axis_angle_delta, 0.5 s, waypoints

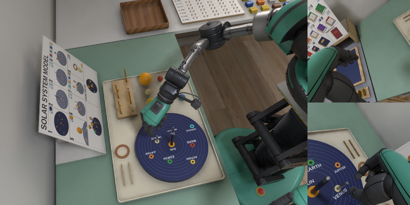R 590 -124 102, 6 4 -100, 91 41 7, 6, tips 15 31 124, 16 62 125, 7 44 74, -10 40 66, -21 39 60. L 404 252 320, 0 -1 -100, -100 -1 0, 96, tips 15 12 123, 21 -106 124, 4 -106 125, -12 -107 122, -28 -104 102. Base. Camera 717 257 911, -17 -52 -84, -94 34 -2

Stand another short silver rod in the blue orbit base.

right position: 2.2 -13.7 5.5; rotation: -0.01 0.08 -1.00 34.4; thumb: 0.0 0.0 0.0; index: -0.1 0.1 0.1; middle: 0.0 0.0 0.0; ring: 0.0 0.0 0.0; little: 0.0 0.0 0.0
left position: 0.0 0.0 0.0
